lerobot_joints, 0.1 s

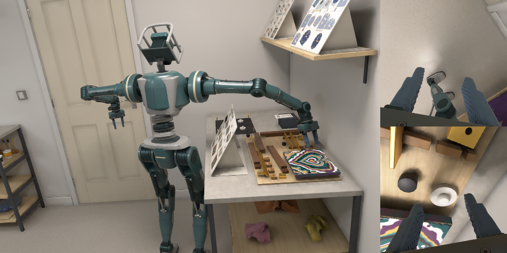R joints 91 90 -138 47 -77 56 -89, 155 -811 58, -23 -25 -94, 75 -67 0, 55. L joints 91 106 -115 104 -96 67 -126, 257 551 81, 0 -1 -100, 81 -58 0, 52. Torso joints 464. Base. Camera -1507 -819 770, 86 38 -33, 37 -92 -11
{"right_j1.pos": 90.5, "right_j2.pos": 90.0, "right_j3.pos": -137.9, "right_j4.pos": 46.9, "right_j5.pos": -77.3, "right_j6.pos": 55.6, "right_j7.pos": -89.2, "right_grip.pos": 50, "left_j1.pos": 90.9, "left_j2.pos": 105.9, "left_j3.pos": -114.9, "left_j4.pos": 104.3, "left_j5.pos": -95.9, "left_j6.pos": 67.0, "left_j7.pos": -125.9, "left_grip.pos": 47, "t1.pos": 464.0, "forward.pos": 0.0, "left.pos": 0.0, "turn_left.pos": 0.0}

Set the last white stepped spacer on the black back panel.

{"right_j1.pos": 87.9, "right_j2.pos": 88.2, "right_j3.pos": -139.8, "right_j4.pos": 44.6, "right_j5.pos": -71.9, "right_j6.pos": 53.7, "right_j7.pos": -91.1, "right_grip.pos": 50, "left_j1.pos": 90.9, "left_j2.pos": 105.9, "left_j3.pos": -114.9, "left_j4.pos": 104.3, "left_j5.pos": -95.9, "left_j6.pos": 67.0, "left_j7.pos": -125.9, "left_grip.pos": 47, "t1.pos": 464.0, "forward.pos": 0.0, "left.pos": 0.0, "turn_left.pos": 0.0}
